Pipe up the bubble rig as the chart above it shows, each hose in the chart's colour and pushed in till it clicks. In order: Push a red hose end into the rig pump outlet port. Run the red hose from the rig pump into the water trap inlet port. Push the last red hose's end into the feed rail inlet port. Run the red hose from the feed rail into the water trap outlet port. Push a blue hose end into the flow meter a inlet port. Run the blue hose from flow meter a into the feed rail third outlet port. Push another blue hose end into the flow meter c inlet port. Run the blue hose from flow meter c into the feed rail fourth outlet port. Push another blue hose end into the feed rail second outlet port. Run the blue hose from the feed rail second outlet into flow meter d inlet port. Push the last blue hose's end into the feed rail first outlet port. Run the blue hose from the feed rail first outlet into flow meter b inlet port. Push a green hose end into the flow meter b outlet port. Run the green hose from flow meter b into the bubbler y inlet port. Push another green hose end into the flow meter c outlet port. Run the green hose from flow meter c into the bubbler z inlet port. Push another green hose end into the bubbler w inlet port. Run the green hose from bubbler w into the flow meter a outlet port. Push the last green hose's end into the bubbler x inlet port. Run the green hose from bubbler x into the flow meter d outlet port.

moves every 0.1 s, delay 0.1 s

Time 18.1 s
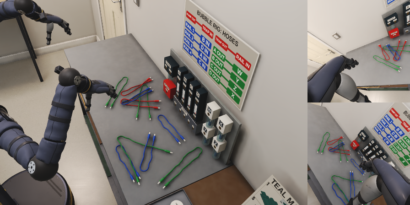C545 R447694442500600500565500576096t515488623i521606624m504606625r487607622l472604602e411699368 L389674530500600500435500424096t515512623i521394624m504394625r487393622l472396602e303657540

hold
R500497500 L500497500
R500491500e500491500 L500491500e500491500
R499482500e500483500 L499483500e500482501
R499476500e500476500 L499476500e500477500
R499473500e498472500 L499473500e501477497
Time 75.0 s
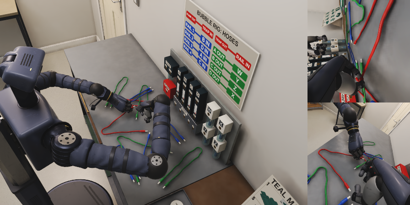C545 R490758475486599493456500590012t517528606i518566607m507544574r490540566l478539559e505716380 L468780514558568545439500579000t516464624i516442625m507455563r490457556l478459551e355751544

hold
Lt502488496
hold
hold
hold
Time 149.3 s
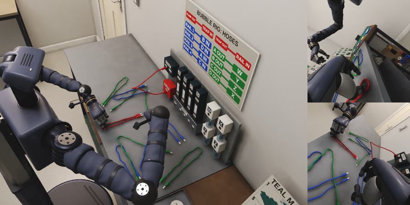C545 R501745450513599506456500590012t518528606i517566608m507544574r490540566l479539559e495710350 L435782482546584473469544584016t515475624i515430625m506456571r490459563l479461559e336742548

Li500501500m500500502r500500502
Lm500500502
Lr500501501
hold
hold
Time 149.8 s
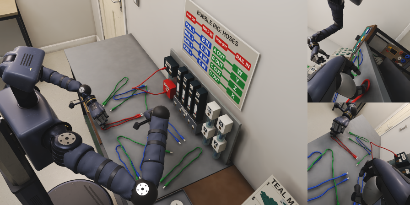C545 R501745450513599506456500590012t518528606i517566608m507544574r490540566l479539559e495710350 L435782482546584473469544584016t515475624i515431625m506457574r490459566l479461560e336742548

hold
Lt500502500
L500500500
L499496501
L499491502
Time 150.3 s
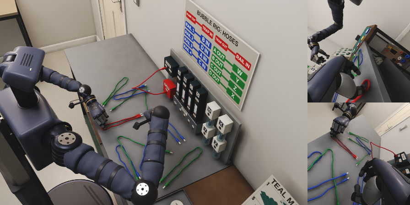C545 R501745450513599506456500590012t518528606i517566608m507544574r490540566l479539559e495710350 L435782482546584473469544584016t515475624i515431625m506457574r490460566l479461560e336742548

L498482505
L497474509501500500500t500499500
L498469517506500499500e494476509
L499469526511498498500e493471509
L501472532515497498500e493472508
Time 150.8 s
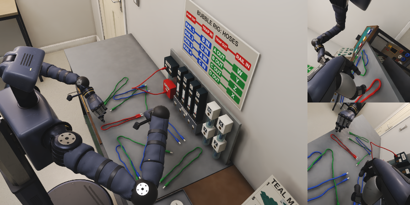C545 R501745450513599506456500590012t518528606i517566608m507544574r490540566l479539559e495710350 L434770488547585478469539587017t515475624i515431625m506457574r490460566l479461560e334735551

L502477533517497497500e493475506
L503481534518498497500
L503482533518499497500
L503484530516499497500
L503487525513499498500
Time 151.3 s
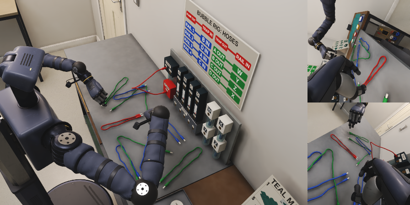C545 R501745450513599506456500590012t518528606i517566608m507544574r490540566l479539559e495710350 L435759507552585507467512594016t515475624i515431625m506457574r490460566l479461560e331722554

L502490519510499498500
L501493512507500498500
L500497506504500499500
hold
hold
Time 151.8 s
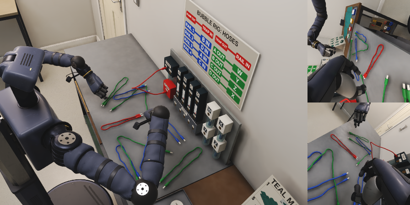C545 R501745450513599506456500590012t518528606i517566608m507544574r490540566l479539559e495710350 L436755515554582519466500594016t515475624i515431625m506457574r490460566l479461560e329719554

L500500500
hold
hold
L500501501
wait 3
R498503508499500501500
R496506517499500502500
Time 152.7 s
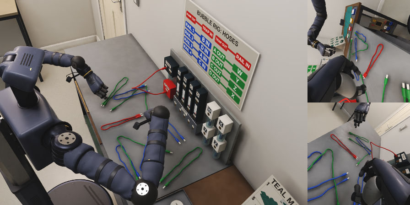C545 R501745451512599506456500590012t518528606i517566608m507544574r490540566l479539559e496710351 L436755515554582519466500594016t515475624i515431625m506457574r490460566l479461560e329719554

R493510527499501503500
R492513535498501504500
R490515541498500504500
R489516544498500504500e514507545
R489517545498501505500
